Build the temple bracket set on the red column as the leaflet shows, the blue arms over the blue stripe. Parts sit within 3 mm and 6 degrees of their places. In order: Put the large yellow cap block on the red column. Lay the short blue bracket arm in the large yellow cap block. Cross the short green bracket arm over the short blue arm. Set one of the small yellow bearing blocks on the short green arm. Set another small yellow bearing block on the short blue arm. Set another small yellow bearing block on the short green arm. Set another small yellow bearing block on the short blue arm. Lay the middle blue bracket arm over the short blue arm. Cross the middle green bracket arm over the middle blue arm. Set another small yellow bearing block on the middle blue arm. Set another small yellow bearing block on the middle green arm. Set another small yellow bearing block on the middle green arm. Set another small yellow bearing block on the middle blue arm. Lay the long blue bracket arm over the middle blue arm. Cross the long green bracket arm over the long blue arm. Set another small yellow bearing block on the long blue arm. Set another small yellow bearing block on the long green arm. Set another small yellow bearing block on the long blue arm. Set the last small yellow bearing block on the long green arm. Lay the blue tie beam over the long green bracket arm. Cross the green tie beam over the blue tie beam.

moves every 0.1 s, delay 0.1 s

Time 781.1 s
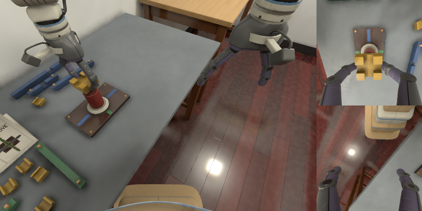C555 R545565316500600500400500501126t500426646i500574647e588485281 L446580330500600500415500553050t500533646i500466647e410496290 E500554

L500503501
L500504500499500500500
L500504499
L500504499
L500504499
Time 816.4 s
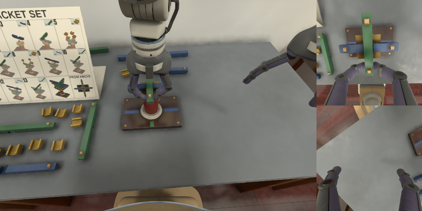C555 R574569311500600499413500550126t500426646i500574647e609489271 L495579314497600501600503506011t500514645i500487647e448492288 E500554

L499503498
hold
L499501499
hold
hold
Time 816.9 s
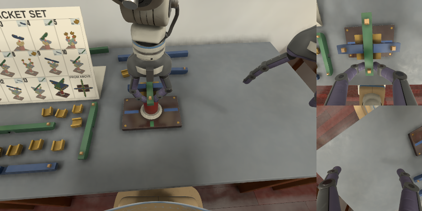C555 R574569311500600499413500550126t500426646i500574647e609489271 L495581314497600501600503506011t500514645i500487647e449493289 E500554

Lt500476488i500538476
Lt500490496i500518492
Lt500501500i500499500
Lt500503500i500497500
Lt500504500i500496500
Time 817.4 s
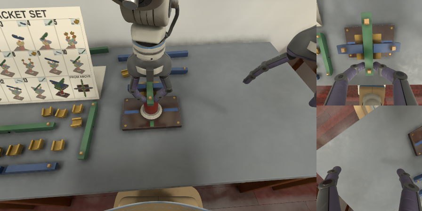C555 R574569311500600499413500550126t500426646i500574647e609489271 L495581314497600501600503506014t500516645i500485647e449493289 E500554

Lt500507500i500493500
hold
Lt500502501i500496500
hold
hold
hold
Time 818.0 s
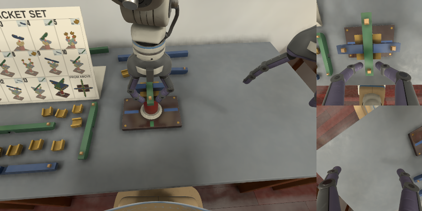C555 R574569311500600499413500550126t500426646i500574647e609489271 L495581314497600501600503506027t500522646i500478647e449493289 E500554

hold
L499495498
L498490498i500501500
L498481498
L495473498t500506500i500495500
L482469494t500508500i500493500
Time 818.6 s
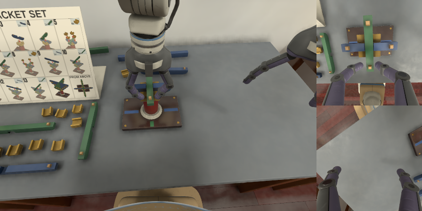C555 R574569311500600499413500550126t500426646i500574647e609489271 L494574314497600501600503506028t500523646i500478647e447489286 E500554

L466472490
L452483487
L444494486
L439506486
L439513487499499500500
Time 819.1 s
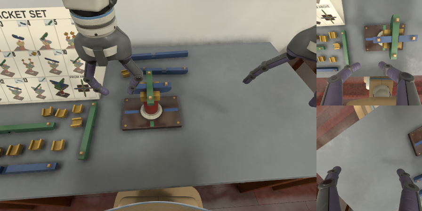C555 R574569311500600499413500550126t500426646i500574647e610489272 L473567309498600502600502506041t500529646i500472647e429483283 E500554

L439519487
L440523487499498500500
L443525487499498500500
L444526487499498500500
L444527487500498500500e453523484
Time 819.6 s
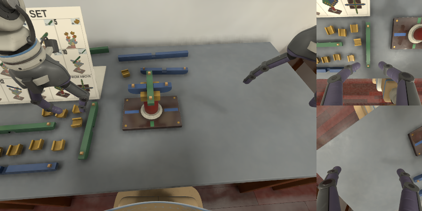C555 R574569311500600499413500550126t500426646i500574647e610489271 L442579303499600501600501509041t500530646i500472647e399490280 E500554

L445528486500498499500e455525479
L447528486500498500500
L450526487500498500500
L457522488
L466517490
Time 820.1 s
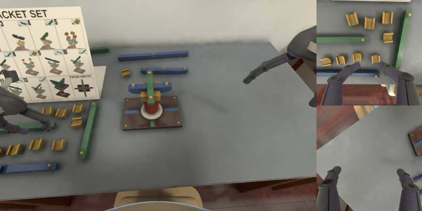C555 R574569311500600499413500550126t500426646i500574647e610489271 L415594296501600500599499512041t500530646i500472647e375504269 E500554

L479511494
L488505496
L495501498
L499499499500500501500
hold
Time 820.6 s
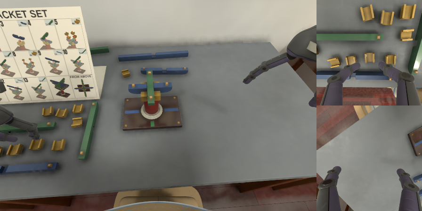C555 R574569311500600499413501550126t500426646i500574647e610489272 L406598294500600500599499512041t500530646i500472647e367513262 E500554

hold
hold
L501498499
L502498500
L502498500
hold
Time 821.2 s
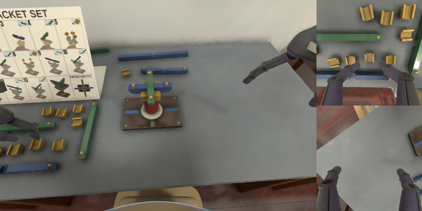C555 R574569311500600499413501550126t500426646i500574647e610489272 L407598294500600500599500512041t500530646i500472647e368512262 E500554

L501498499
hold
L501499499t500498499i500502499
L500503499t500495498i500507498
L500508498t500499500i500501500
L500514498t500497499i500505499
L501517499t500501501i500498501
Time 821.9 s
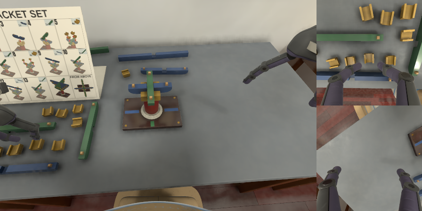C555 R574569311500600500413501550126t500426646i500574647e610489272 L407600294500600500599500512034t500526645i500475646e368513263 E500554

L501518499
L500516499
L500513498
L500509498t500495500i500505500
L501505499
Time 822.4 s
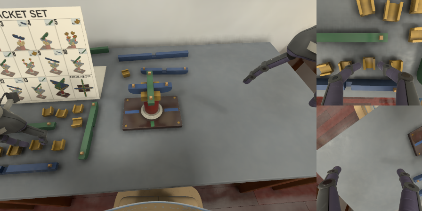C555 R574569311500600499413501550126t500426646i500574647e610489272 L407609294500600500599500512037t500527646i500474647e368517266 E500554

L501502499t500495500i500505500
L500500500t500495500i500505500
L500499500t500498499i500503499
Lt500495498i500509497
Lt500491497i500515495
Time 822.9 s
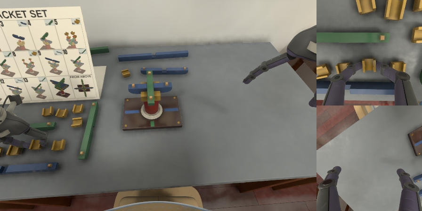C555 R574569311500600500413500550126t500426646i500574647e610489272 L407611294500600500599500512027t500522646i500478647e368518267 E500554

Lt500489496i500516494
Lt500489496i500516494
Lt500489496
hold
L500497499
L500494499
L501491499
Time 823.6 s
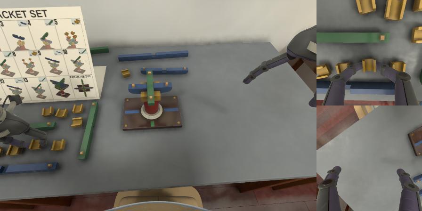C555 R574569311500600499413501550126t500426646i500574647e610489272 L407611294500600500599500512025t500521646i500480646e368518266 E500554

L501485499
L502478499
L511474501
L522475504
L534476507
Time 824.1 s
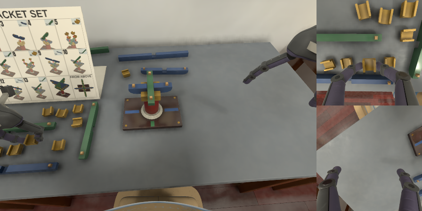C555 R574569311500600500413501550126t500426646i500574647e610489272 L410601295500600500599500512025t500521646i500480646e368514265 E500554

L544477508499501500500
L551476510
L553475511500501499500
L553473511500501499500
L552472511500502499500e545476518
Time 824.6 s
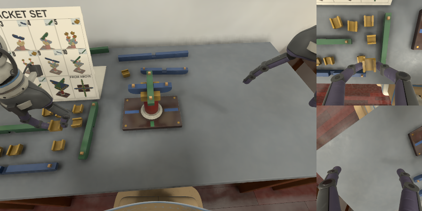C555 R574569311500600499413501550126t500426646i500574647e610489272 L436588301500600500599501511025t500521646i500480646e390499281 E500554

L553470512
L551470512500501499500
L551470511500502499500
L551471511
L553474511
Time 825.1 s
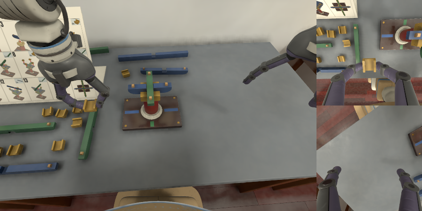C555 R574569311500600499413501550126t500426646i500574647e610489272 L461574307500600500600500508025t500521646i500480646e409490286 E500554

L554480511500501500500
L554488510
L550495508
L541500506
L529502505
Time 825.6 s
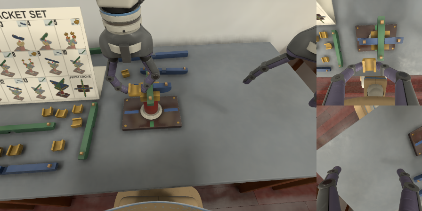C555 R574569311500600499413500550126t500426646i500574647e609489271 L488567312499600499600501507025t500521646i500480646e437487287 E500554

L517505503
L506507500
L500506499
L499504499501500499500
hold
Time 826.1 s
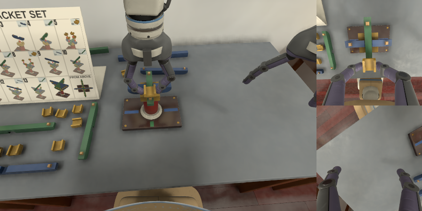C555 R573569311500600499413500550126t500426646i500574647e609489272 L495571313500600499600500507025t500521646i500480646e446490287 E500554

hold
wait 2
L498499499
L497499499
L497500499
hold
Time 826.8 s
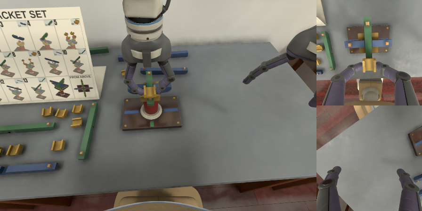C555 R574569311500600499413500550126t500426646i500574647e609489272 L495571313500600500600500507025t500521646i500480646e445490288 E500554

hold
hold
L499500497
L500502497500500501500
L500503498
L499503498
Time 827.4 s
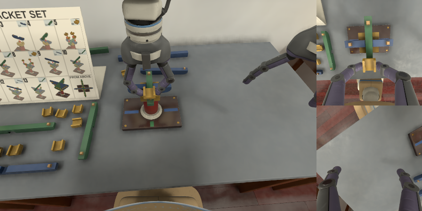C555 R574569311500600499413500550126t500426646i500574647e610489272 L495572313500600500600500507025t500521646i500480646e445491288 E500554

L499503498
L499503499
L499503499
L499503499500501500500
hold
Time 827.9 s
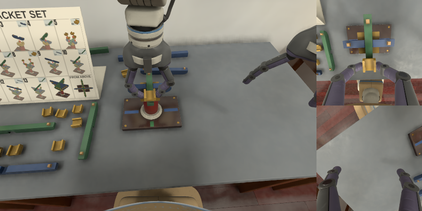C555 R574569311500600499413500550126t500426646i500574647e609489271 L495574313499600500600501507025t500521646i500480646e446492289 E500554

L499500498
hold
hold
hold
Lt500495499i500508498
Lt500501500i500501500
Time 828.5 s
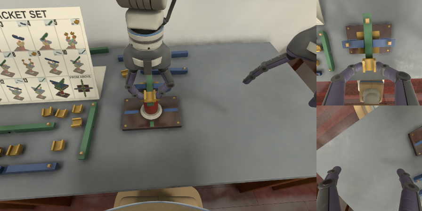C555 R574569311500600499413500550126t500426646i500574647e609489271 L495575313499600500600501506025t500521646i500480646e446492289 E500554

Lt500502500i500498500
Lt500504500i500496500
Lt500505500i500494500
hold
hold
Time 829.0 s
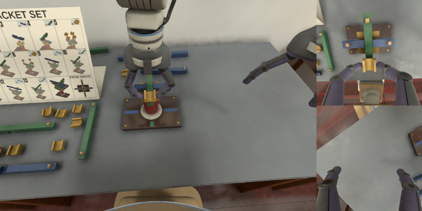C555 R574569311500600499413500550126t500426646i500574647e609489271 L495575313499600500600501506033t500526646i500476647e446492289 E500554

hold
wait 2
L499496499
L499492499
L499486499
L497480499500499500500t500502500i500498500
